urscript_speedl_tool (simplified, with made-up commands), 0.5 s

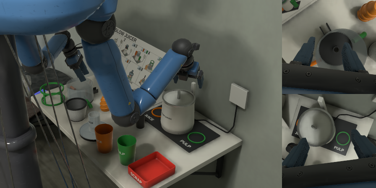R 193 831 1462, 19 87 45, 92 0 -40, 94. L -283 991 1806, 40 92 -4, -10 0 -100, 60. Base. Camera 1108, 0 52 85, 100 0 0

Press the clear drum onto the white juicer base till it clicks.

right: speedl(in_tool([-0.232, -0.044, -0.003, -0.05, -0.11, 0.06]), a=5)
right: rq_move(0)
left: speedl(in_tool([-0.010, 0.064, -0.008, 0.00, -0.01, 0.00]), a=5)
left: rq_move(92)
set_base([0.000, 0.000, 0.000])
